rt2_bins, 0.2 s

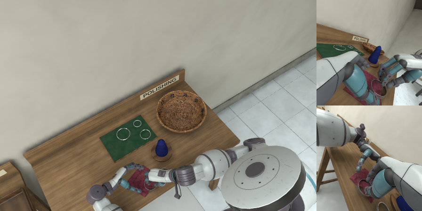R 511 113 52, 22 14 -97, 82 51 26, 16, tips 22 40 153, 30 76 155, 6 76 155. L 575 157 47, -52 -66 -54, -74 67 -11, 104, tips 22 4 153, 30 -120 155, 6 -121 155. Base. Camera -5 421 1619, 46 -34 -82, -63 -78 -4

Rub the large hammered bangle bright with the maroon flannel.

0 139 134 125 120 142 128 218 128 128 128 128 128 128 128 128 128 128 128 128 128 128 128 32 128 128 128 128 128 128 128 128 128 128 128 128
